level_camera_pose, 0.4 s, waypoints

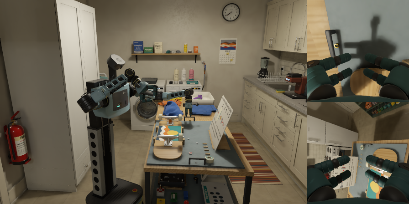R 4 346 1322, 70 61 -37, -67 74 -5, 30, tips 19 -23 109, 19 23 109, -19 23 109, -19 -23 109. L 303 664 1912, -1 99 -10, -9 -10 -99, 24, tips 19 20 109, 19 -20 109, -19 -20 109, -19 20 109. Base. Camera 738, 0 26 96, 100 1 0
R501586580570561463433574495030t500500500i500500500m500500500r500500500 L576666728499599490491490401024t500500500i500500500m500500500r500500500 B500500500

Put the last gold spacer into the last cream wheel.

Rm500500501 L577670741499599490491490401024
